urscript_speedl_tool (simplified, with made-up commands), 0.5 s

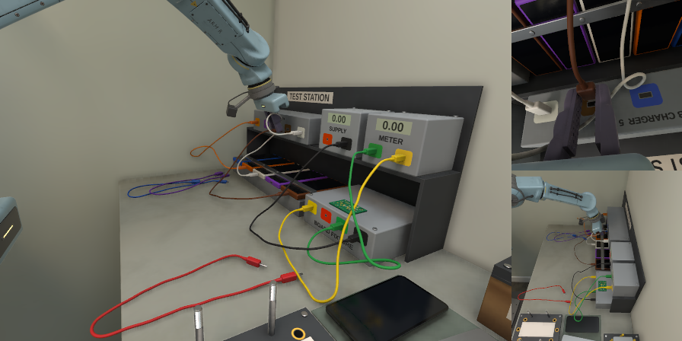R 52 88 720, 37 91 20, -44 -1 90, 15. Base. Camera 275, 1 28 96, 100 -2 0

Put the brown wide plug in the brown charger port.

speedl(in_tool([-0.009, -0.004, 0.000, 0.01, 0.01, 0.00]), a=5)
rq_move(255)
set_base([0.000, 0.000, 0.000])
